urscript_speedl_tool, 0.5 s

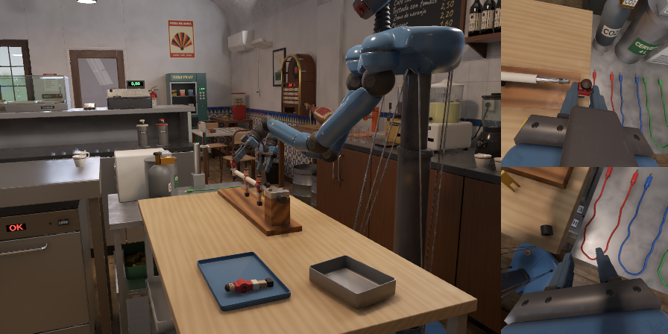R 56 414 2046, -31 87 -38, -77 0 64, 42. L -75 326 1873, -68 70 -19, -26 0 96, 25. Base. Camera 483, 0 19 98, 100 2 0

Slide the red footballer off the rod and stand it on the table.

speedl(in_tool([0.150, -0.057, 0.029, 0.03, 0.05, -0.57]), a=5) # right
rq_move(141) # right
speedl(in_tool([-0.054, -0.168, -0.102, -0.25, -0.01, 0.24]), a=5) # left
rq_move(255) # left
set_base([0.000, 0.000, 0.000])
